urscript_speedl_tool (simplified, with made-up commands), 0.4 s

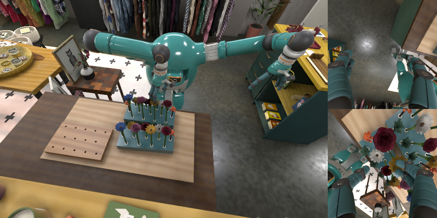R 4 576 536, -1 100 -2, -59 -2 -81, 59, tips 0 -38 146, 12 38 147, -12 38 147. L 527 501 546, 0 100 0, -100 0 -9, 126, tips 0 75 145, 12 -74 147, -12 -74 147. Base. Camera 823, 4 79 61, 100 -5 0

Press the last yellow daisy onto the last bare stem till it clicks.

right: speedl(in_tool([0.002, 0.051, -0.030, 0.00, 0.00, 0.00]), a=5)
right: rq_move(136)
right: set_thumb([0.000, 0.000, 0.000])
right: set_index([0.000, -0.004, -0.001])
right: set_middle([0.000, -0.003, -0.003])
left: speedl(in_tool([0.000, 0.000, 0.000, 0.00, 0.00, 0.00]), a=5)
left: rq_move(0)
left: set_thumb([0.000, 0.000, 0.000])
left: set_index([0.000, 0.000, 0.000])
left: set_middle([0.000, 0.000, 0.000])
set_base([0.000, 0.000, 0.000])
